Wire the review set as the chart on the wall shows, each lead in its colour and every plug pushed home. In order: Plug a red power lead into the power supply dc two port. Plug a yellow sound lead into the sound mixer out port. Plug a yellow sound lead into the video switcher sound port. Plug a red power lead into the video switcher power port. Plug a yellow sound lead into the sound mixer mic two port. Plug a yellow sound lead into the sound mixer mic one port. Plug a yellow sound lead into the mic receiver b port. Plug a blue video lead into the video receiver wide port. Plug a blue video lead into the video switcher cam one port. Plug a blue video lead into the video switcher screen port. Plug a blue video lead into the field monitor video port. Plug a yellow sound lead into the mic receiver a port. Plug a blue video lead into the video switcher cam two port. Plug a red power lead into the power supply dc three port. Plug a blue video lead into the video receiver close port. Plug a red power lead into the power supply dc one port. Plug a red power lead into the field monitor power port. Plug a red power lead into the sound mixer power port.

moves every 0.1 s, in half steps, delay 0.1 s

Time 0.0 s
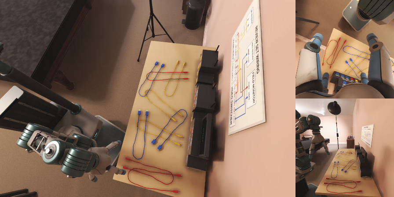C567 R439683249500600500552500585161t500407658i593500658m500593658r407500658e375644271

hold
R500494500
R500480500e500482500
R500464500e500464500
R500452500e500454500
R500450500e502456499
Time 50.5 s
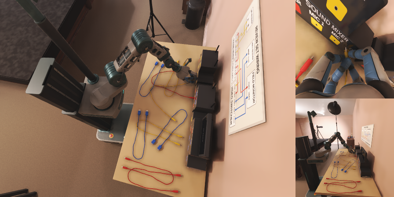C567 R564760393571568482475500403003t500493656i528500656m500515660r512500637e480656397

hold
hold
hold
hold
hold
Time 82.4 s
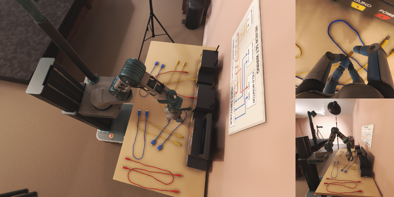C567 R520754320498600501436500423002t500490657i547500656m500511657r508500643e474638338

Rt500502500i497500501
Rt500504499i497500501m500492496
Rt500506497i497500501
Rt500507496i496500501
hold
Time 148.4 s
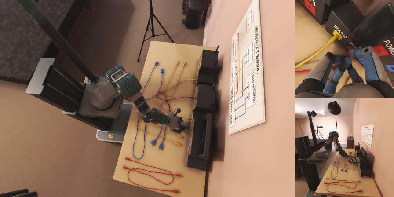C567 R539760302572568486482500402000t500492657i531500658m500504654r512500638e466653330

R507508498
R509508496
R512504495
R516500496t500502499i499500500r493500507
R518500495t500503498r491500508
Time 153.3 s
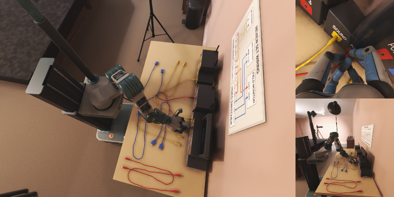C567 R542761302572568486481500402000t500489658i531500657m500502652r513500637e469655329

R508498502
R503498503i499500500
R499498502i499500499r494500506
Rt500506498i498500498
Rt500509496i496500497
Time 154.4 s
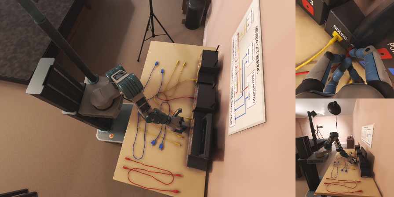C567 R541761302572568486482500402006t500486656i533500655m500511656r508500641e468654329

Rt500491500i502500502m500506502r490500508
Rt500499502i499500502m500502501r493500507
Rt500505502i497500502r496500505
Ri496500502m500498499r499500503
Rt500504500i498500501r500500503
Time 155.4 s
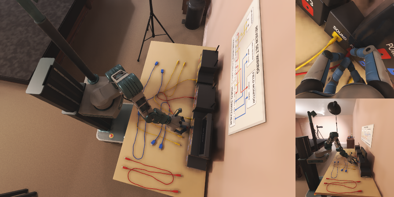C567 R542761302572568486482500402012t500485657i536500657m500516657r509500643e468654329

Rr494500501
R498500501r494500503
R496500501500502500500r495500505
R491500502500504500500r498500504
R489502501r502500502
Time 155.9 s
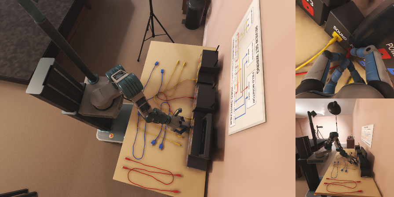C567 R541760302572568486481500402012t500485657i536500657m500516657r505500643e468654330

R491502502500504500500r504500500
R496500501r505500500
R498498499r503500500
Rr499500500
Rt500499500
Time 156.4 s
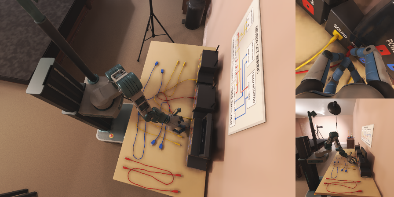C567 R539760302572568484479500402012t500485657i536500657m500516657r510500644e467653330

Ri501500500
hold
Rt500506501i495500501m500493500r499500500
Rt500508500m500490497
Rt500506499i495500500m500489496
Rt500506497
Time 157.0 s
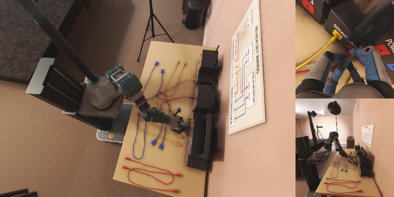C567 R539760302572568484479500402002t500490658i532500658m500511657r508500643e467653330

Rt500507496
Rt500509495m500493496
Rt500510494m500487493
Rt500511493m500485491
Rt500512493
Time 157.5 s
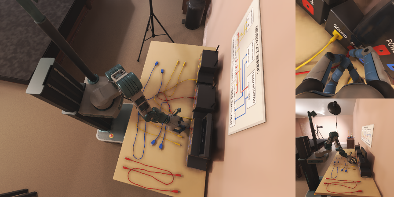C567 R539760302572568484479500402000t500491657i531500657m500509656r509500642e467653330

Rt500513493
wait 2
Rt500488501m500507500
Rt500491499
Rt500491498
Rt500496500m500505501
Rt500500501m500501501
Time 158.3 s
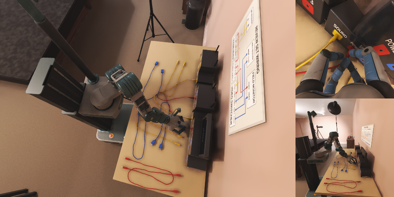C567 R539760302572568484478500402016t500482655i531500657m500516656r508500643e467653330

Rt500502502m500500501
hold
hold
Rt500501500
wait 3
R500498500
R502496501
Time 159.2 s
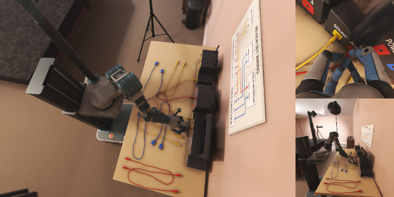C567 R539760302572568484479500402013t500484657i531500657m500516657r508500643e467653330

R502494499501500502500
R502494499
hold
hold
hold
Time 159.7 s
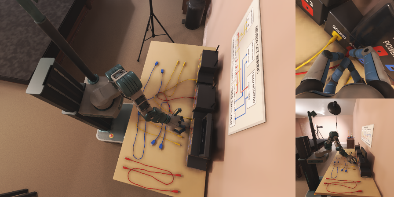C567 R540759302571569485479500402013t500484657i531500657m500516657r507500643e467652331

Rt500508499m500489496
hold
Rm500489496
Rt500506499m500490495
Rt500508498m500488494
Rt500510496
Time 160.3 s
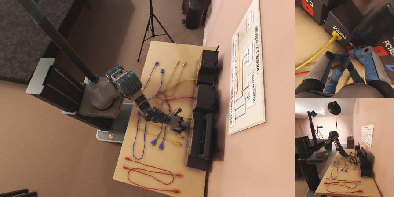C567 R540759302571569485479500402002t500490658i531500657m500511656r508500643e467652331

Rt500511494
Rt500512493
Rt500513491
hold
hold
hold
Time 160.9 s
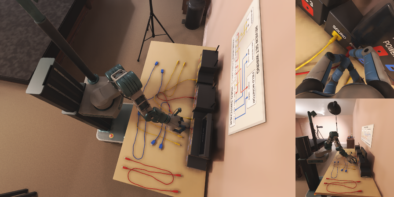C567 R540759302571569484479500402001t500491657i531500657m500511656r508500642e467652331

hold
R504498499
R509498498
R513498498
R518500497
R520498497t500502500
R520496497
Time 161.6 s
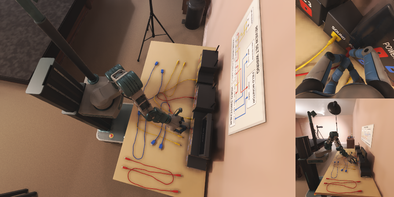C567 R541760302570569485478500402001t500491657i531500657m500511656r508500642e468652331

R520496497t500504499
R516500496t500508497
R518502497t500510495
R519502499t500511493
R519500499
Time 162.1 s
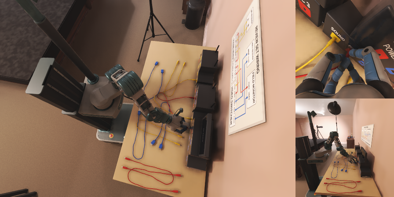C567 R542760302570570485478500402001t500491657i531500657m500511656r508500642e469653331

R519498499
hold
hold
Rt500490499m500507500
hold
Rt500491498m500507500
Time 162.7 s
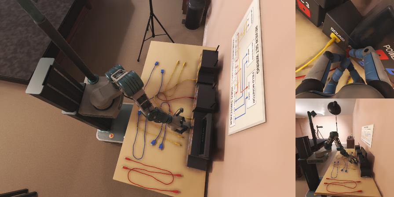C567 R543759301571569484478500402013t500484656i526500656m500516656r508500643e469653332

Rt500493500i506500502m500507499
Rt500499501i510500504m500504500
Rt500502502i513500504m500501500
Ri515500504
Ri516500504
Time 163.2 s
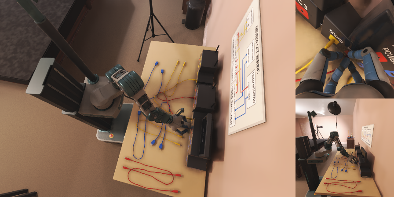C567 R544759301571569484478500402020t500481657i526500655m500520656r508500643e469653332

Ri516500504
Ri516500504
Rr498500501
Ri516500504r497500501
Ri508500502
R504498501
R499496502r497500502
R488490505r498500502
R475484507r501500500e478486512
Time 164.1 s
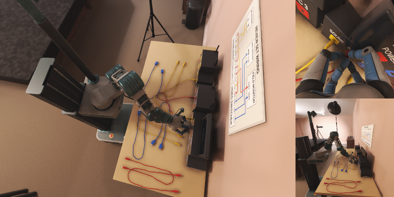C567 R543759302571569484478500402019t500482657i528500655m500520656r505500644e468652332

R461476505501500504500i503500501e467478522
R455472506505502512500t500499500i499500501m500500501r502500499
R452470499510502524500i498500500
R452472492514504537500i497500500
R455478483520506554500t500499501i498500500m500500501
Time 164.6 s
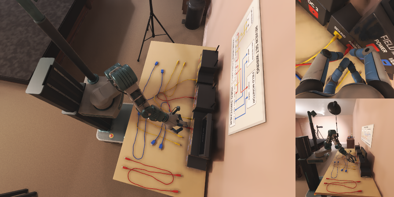C567 R532752303562577487477502403020t500481657i532500657m500520656r507500643e461643339

R459486476522508567500
R463494468522510573500
R465498469520512575500
R470502475518510568500
R476506481515508556500
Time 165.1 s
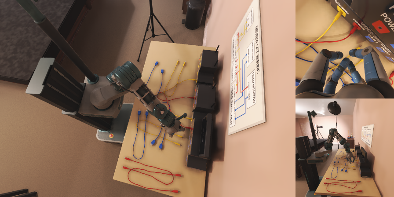C567 R520750296508600501468503405021t500480658i531500657m500520657r507500643e472645334

R483508487511506541500
R490506491506504529500
R495502496502502515500
hold
hold
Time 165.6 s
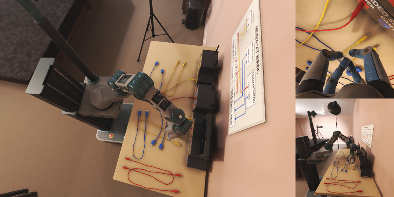C567 R517751294481598508463500407021t500480658i531500657m500520657r507500643e481651328

hold
Rt500504500i504500500m500496500
hold
Ri504500500
Ri505500500
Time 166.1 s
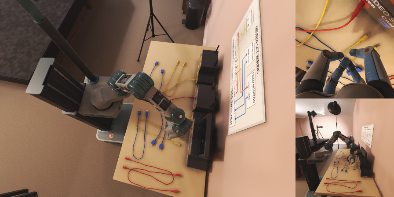C567 R516751294481598508463500407014t500484658i534500657m500517657r507500643e481651328

Ri505500500
Ri505500500
Ri506500500
Ri506500500
Ri505500500
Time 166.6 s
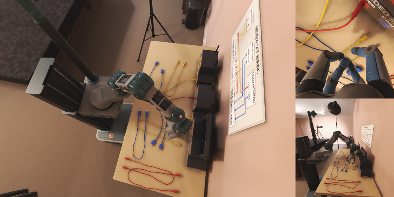C567 R517751294481598507463500407013t500484658i541500657m500516657r507500643e481651328

hold
hold
R496508501500502500500
R491518502500504500500
R488528505500504500500
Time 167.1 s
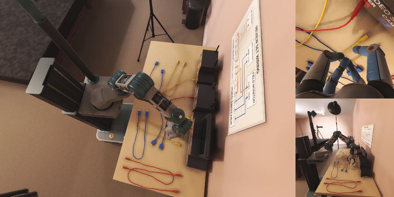C567 R516753294481598508462500407013t500484658i545500658m500516657r507500643e481651328

R488532505500504500500
R493528504
R498522501500502500500
R498514501
R500508500
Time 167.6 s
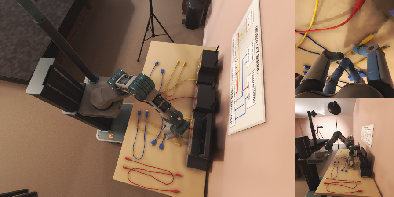C567 R514760295481598508460500408013t500484658i545500657m500516657r507500643e482653327

R500504500
hold
hold
hold
R491502504
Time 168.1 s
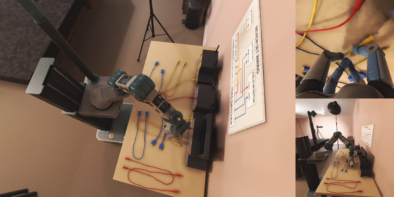C567 R514760295482598508460500408013t500484658i544500657m500516657r507500643e482653327

R483502508
R474502511501500502500
R469502514
R474492511
R483482508500500500500
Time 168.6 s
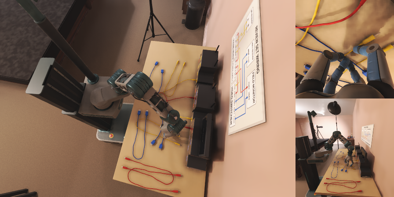C567 R509759297482598508460500408013t500484658i546500657m500516657r507500643e478650329

R507474496497500495500
R531472486495500488500
R548474479492500483500
R553476476493500481500
R545482480494500484500
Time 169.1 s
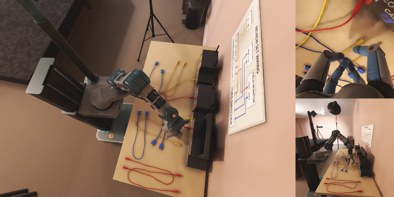C567 R517753294493600503460500408013t500484658i545500657m500516657r507500643e476648331

R533486487495500488500
R517494492
R507498498499500498500
hold
hold
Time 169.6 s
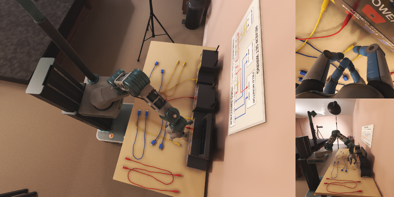C567 R522751292498600501460500408013t500484658i545500657m500516657r507500643e476648330

hold
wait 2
R501514498507506496500
R504528495515512492500e499520466
R505536491517514490500e500524458
R504536493515512492500e500524463
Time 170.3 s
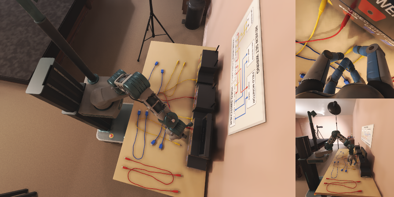C567 R522756291502600509454509411013t500484658i545500657m500516657r507500643e476651325

R503528497510506495500
R501522498
R500514500
R500512500
R502508499
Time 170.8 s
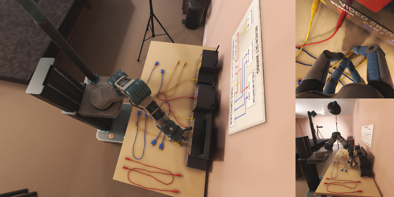C567 R523761291505599513452514413013t500484658i545500657m500516657r507500643e477654321

R502506499
hold
hold
Ri499500500
Ri498500500
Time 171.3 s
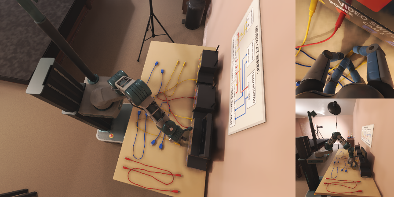C567 R523762291505599513452514413013t500484658i546500658m500516657r507500643e477654321

Rt500506500i497500500m500496500r501500500
Ri496500500
Rm500496500
Ri497500500m500495499
Rt500503499i498500500m500494498r499500500
Rt500504498i499500499m500493497
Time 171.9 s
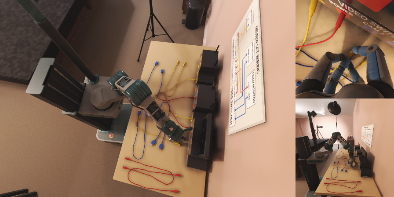C567 R523762291505599513452514413004t500489658i544500658m500512657r508500643e477654321

Rt500505497i500500499m500492496
Rt500506497i501500499m500492496
Rt500507496
Ri502500500m500492496
hold
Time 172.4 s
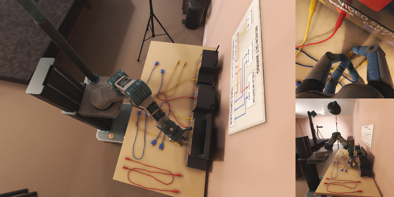C567 R523762291505599513452514413002t500490658i545500657m500511657r508500642e477654321

hold
R500496500
R500488500
R500476500
R500466500
